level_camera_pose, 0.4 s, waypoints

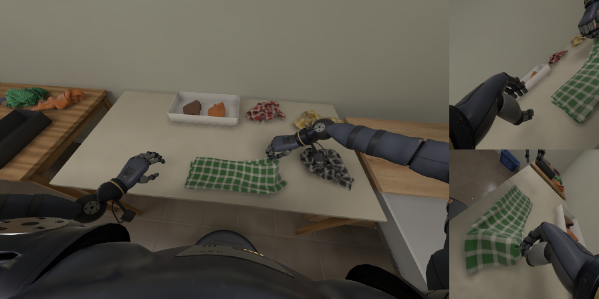R 225 570 351, -3 100 1, -99 -3 14, 0, tips 12 48 120, 17 61 125, 4 59 125, -13 53 121, -27 56 109. L -252 509 269, 26 82 51, -36 57 -73, 40, tips 15 -20 124, 21 -74 125, 4 -75 125, -13 -75 122, -28 -77 109. Base. Head 8 55. Camera 1466, 0 82 57, 100 0 0
R556642338497600501401497514000t500500500i500500500m500500500r500500500l500500500 L437627317526582551464557427040t500500500i500500500m500500500r500500500l500500500 B500500500 E500500

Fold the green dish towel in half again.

R555626338485599506405484526000t508525485i503477491m501490495 L438625318530580552461561431040r500501500
